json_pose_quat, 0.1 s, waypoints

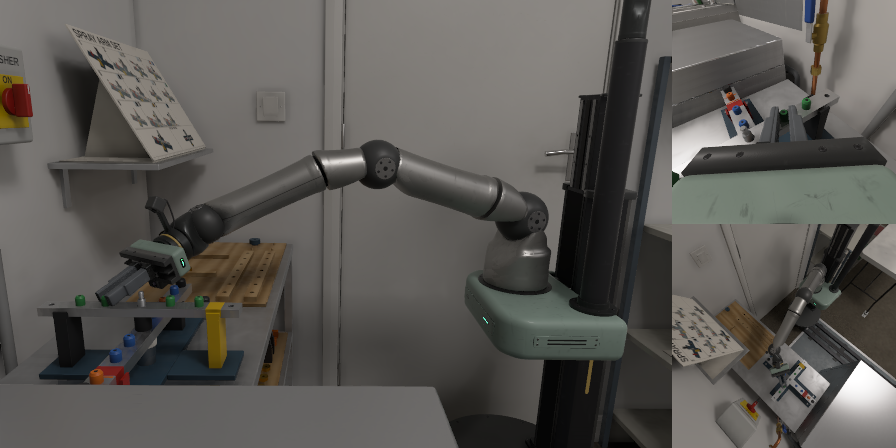R 825 364 121, 47 82 -33, 87 -50 -1, 12. Base. Camera 478 1070 403, -1 -97 -23, -100 1 1
{"arm": {"position": [0.825, 0.364, 0.121], "rotation": [0.291, -0.708, -0.405, -0.500], "gripper": 0.012}, "base": [0.000, 0.000, 0.000]}

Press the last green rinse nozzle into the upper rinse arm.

{"arm": {"position": [0.825, 0.364, 0.119], "rotation": [0.287, -0.715, -0.409, -0.490], "gripper": 0.000}}
